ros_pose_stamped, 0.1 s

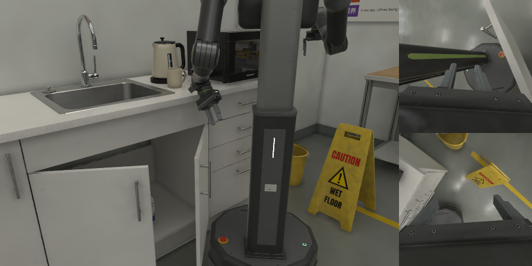R 589 -312 1055, 13 -9 -99, -5 -100 8, 110. L -13 227 837, -54 -36 -76, 41 67 -61, 35. Camera -1280 169 1246, 93 10 -35, 10 -100 -1
right_pose: {position: {x: 0.5893, y: -0.3118, z: 1.0550}, orientation: {x: 0.997, y: -0.022, z: 0.066, w: 0.043}}
right_gripper: {position: 0.1100}
left_pose: {position: {x: -0.0129, y: 0.2268, z: 0.8365}, orientation: {x: -0.296, y: -0.890, z: 0.274, w: 0.213}}
left_gripper: {position: 0.0348}

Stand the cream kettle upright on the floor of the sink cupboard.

right_pose: {position: {x: 0.5894, y: -0.3115, z: 1.0550}, orientation: {x: 0.997, y: -0.022, z: 0.066, w: 0.044}}
left_pose: {position: {x: 0.0106, y: 0.2507, z: 0.8761}, orientation: {x: -0.345, y: -0.882, z: 0.267, w: 0.177}}
